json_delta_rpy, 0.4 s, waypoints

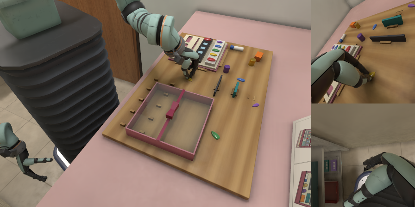R 135 -236 551, 67 57 -47, -5 -60 -80, 81, tips 13 -10 103, 18 89 104, 3 90 105. L 389 271 829, 8 -4 -100, -24 -97 2, 0, tips 13 -33 104, 14 -45 104, 5 -37 59. Base. Camera 661 -176 1255, -47 48 -74, 74 68 -2

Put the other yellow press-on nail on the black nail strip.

{"right": {"position": {"x": 0.3, "y": 0.3, "z": 0.1}, "thumb": {"thumb_x": -0.1, "thumb_y": 0.1, "thumb_z": 0.0}, "index": {"index_x": 0.1, "index_y": -0.1, "index_z": 0.0}, "middle": {"middle_x": 0.0, "middle_y": -0.1, "middle_z": 0.0}}, "left": {"position": {"x": -9.3, "y": 8.7, "z": -2.0}, "rotation": {"roll": 0.1, "pitch": 0.1, "yaw": 6.4}, "grip": 0.01, "thumb": {"thumb_x": 0.0, "thumb_y": -1.0, "thumb_z": 0.0}, "index": {"index_x": -0.2, "index_y": 0.5, "index_z": 0.3}, "middle": {"middle_x": 0.0, "middle_y": -0.4, "middle_z": 1.1}}}
